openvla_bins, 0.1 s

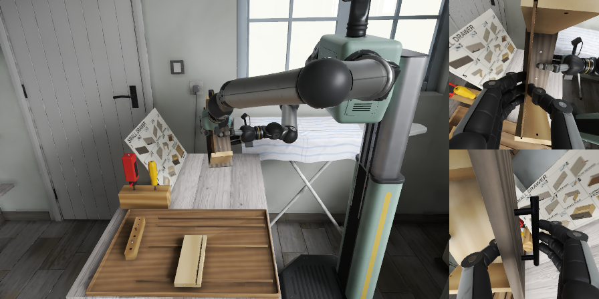R -17 -53 1291, -99 12 -11, -8 21 97, 47, tips 0 -34 145, 23 31 146, 0 31 146, -23 31 146. L -48 -81 1108, -16 20 97, 98 -7 17, 0, tips 0 11 144, 23 -3 146, 0 -3 146, -23 -3 146. Base. Camera 725, -2 -91 -42

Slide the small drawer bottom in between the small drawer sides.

128 128 128 128 128 128 66 128 128 128 128 128 128 128 128 128 128 128 128 128 128 128 128 128 128 0 128 128 128 128 128 128 128 128 128 128 128 128 128 128 128
